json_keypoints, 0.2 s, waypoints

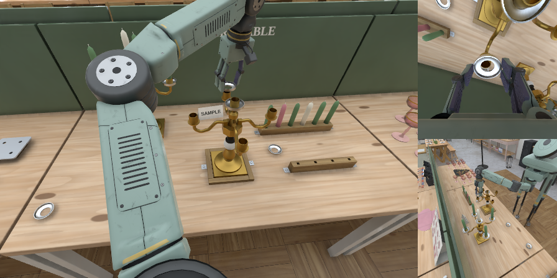R 762 -307 1041, 19 3 -98, -12 99 1, 56. Base. Camera 232 -30 1353, 67 -26 -70, -36 -93 0
{"arm": {"points": [739.3, -310.6, 1159.0, 766.3, -344.7, 1040.8, 757.2, -269.2, 1041.4]}, "base": [0.0, 0.0, 0.000]}

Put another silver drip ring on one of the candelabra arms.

{"arm": {"points": [739.4, -314.4, 1146.6, 766.4, -347.4, 1028.7, 757.9, -275.6, 1028.8]}, "base": [-0.2, -1.1, 0.000]}
